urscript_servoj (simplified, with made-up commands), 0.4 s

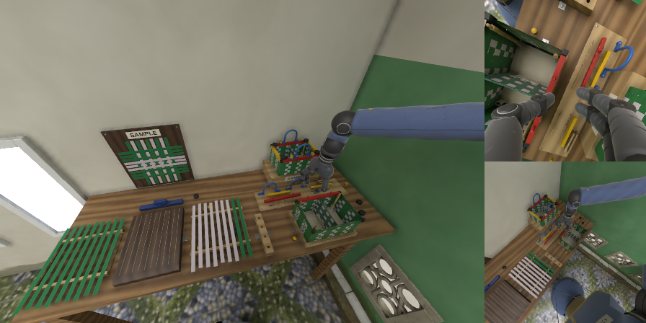R joints 108 53 -121 113 -66 4 113, 701 -332 194, 3 7 -100, 82 56 7, 36, tips 0 -30 177, 15 28 178, -15 29 178. Torso joints 796. Base. Camera 141 -5 821, 76 3 -65, 4 -100 0
servoj([1.8827, 0.9184, -2.1167, 1.9639, -1.1516, 0.0671, 1.9808])
rq_move(194)
set_thumb([0.000, -0.030, 0.177])
set_index([0.015, 0.028, 0.178])
set_middle([-0.015, 0.029, 0.178])
set_torso([0.796])
set_base([0.000, 0.000, 0.0000])

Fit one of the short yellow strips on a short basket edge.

servoj([1.8662, 0.9265, -2.1555, 1.8321, -1.0848, 0.1295, 1.5451])
rq_move(193)
set_index([0.015, 0.029, 0.178])
set_base([0.000, 0.000, -0.0002])
